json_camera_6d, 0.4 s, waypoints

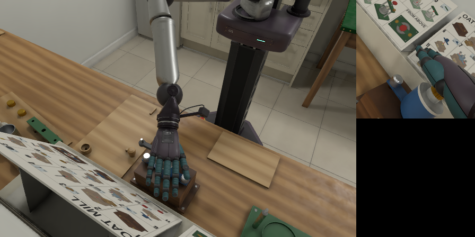R -21 166 686, -6 93 36, 0 36 -93, 30, tips 56 104 74, 27 143 97, 4 154 101, -17 145 97, -40 123 85. Base. Camera 730, 3 -67 -74
{"arm": {"position": [-0.021, 0.166, 0.686], "rotation": [0.998, 0.050, 0.023, 0.003, 0.363, -0.932], "gripper": 0.030, "thumb": [0.056, 0.104, 0.074], "index": [0.027, 0.143, 0.097], "middle": [0.004, 0.154, 0.101], "ring": [-0.017, 0.145, 0.097], "little": [-0.040, 0.123, 0.085]}, "base": [0.000, 0.000, 0.000]}

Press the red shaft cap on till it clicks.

{"arm": {"position": [-0.020, 0.146, 0.664], "rotation": [0.999, 0.034, 0.010, -0.002, 0.338, -0.941], "gripper": 0.030, "thumb": [0.056, 0.104, 0.074], "index": [0.027, 0.143, 0.098], "middle": [0.004, 0.154, 0.102], "ring": [-0.017, 0.145, 0.098], "little": [-0.040, 0.123, 0.085]}, "base": [0.000, 0.000, 0.000]}
